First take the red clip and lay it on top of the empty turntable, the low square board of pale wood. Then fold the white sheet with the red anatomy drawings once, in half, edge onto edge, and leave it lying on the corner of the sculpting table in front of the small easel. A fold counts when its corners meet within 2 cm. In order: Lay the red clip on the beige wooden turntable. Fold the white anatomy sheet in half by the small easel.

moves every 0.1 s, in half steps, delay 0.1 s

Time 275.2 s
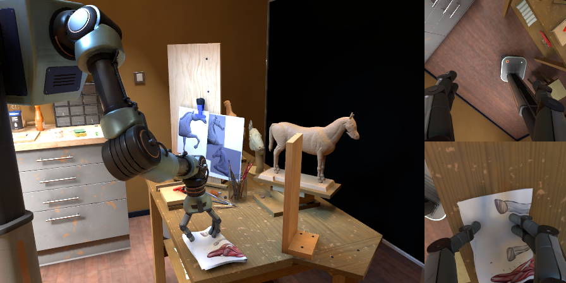C515 R490638486510599503596490527053t500464644i512533647m488537646e457549417 L327514573500600500590500457126t500575645i512426647m488426647e261439534

R505514496t500476501i500509500m500513501
R505514496t500474500i500511500m500515501
R505514496t500473499i500512499m500516500
R505514496500502500500t500473499i500512500m500517500
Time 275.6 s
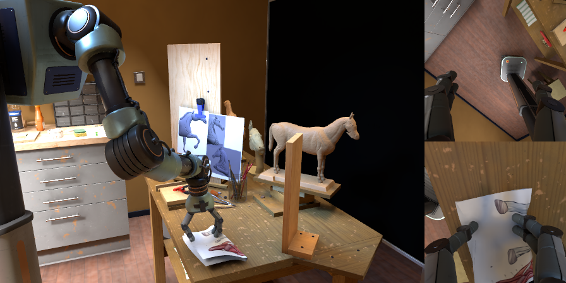C515 R491638487509600503596491528063t500460645i512539646m488540646e458549417 L327514574500600500590500457126t500575645i512426647m488426647e261439534

R502514497
hold
Rt500495501i500495500m500498500
R497514494t500512500i500485499m500486499
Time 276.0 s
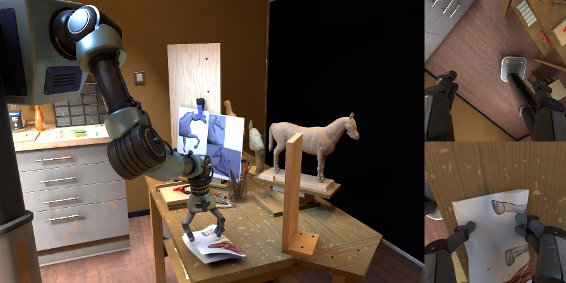C515 R491638487508600503596492527067t500457645i512541646m488542646e459549418 L327514573500600500590500457126t500575645i512426647m488426647e261439534

Rt500524497i500477497m500477497
Rt500524495i500478496m500479496
Rt500517497i500486498m500486498
Rt500505500i500493500m500493500
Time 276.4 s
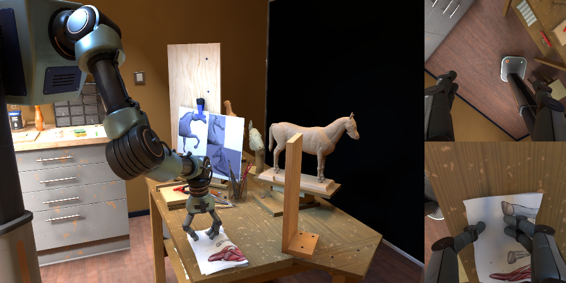C515 R491639486508600502596492527021t500480641i512518643m488518643e458549418 L327514574500600500590500457126t500575645i512426647m488426647e261439534

Rt500499503i500498502m500497502
Rt500497503m500499502
Rt500495503i500501502m500501502
Ri500500501m500500501
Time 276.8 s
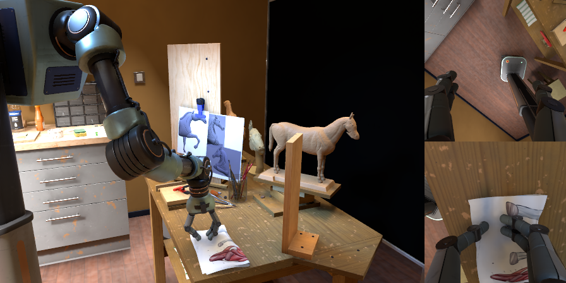C515 R491639486508600503596491527019t500480643i512516646m488517646e458549418 L327514573500600500590500457126t500575645i512426647m488426647e261439534

Rm500500501
hold
Ri500500501
hold
R504508498500500500500t500491503i500506501m500506501
R507508500499502502500t500495503m500505501
R508508498499502502500t500487503i500515501m500515501
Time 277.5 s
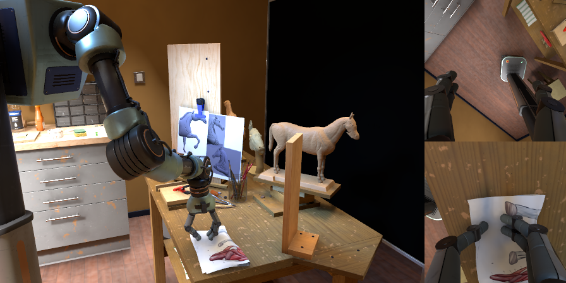C515 R491639486507600502596492527023t500479643i512519647m488519646e459549418 L327514573500600500590500457126t500575645i512426647m488426647e261439534

R508508498t500494502i500506500m500507500
R507510500500500500500t500485503i500511500m500515500
R505510499t500489503i500502500m500508500
R505510499500502500500t500480502i500510500m500517500
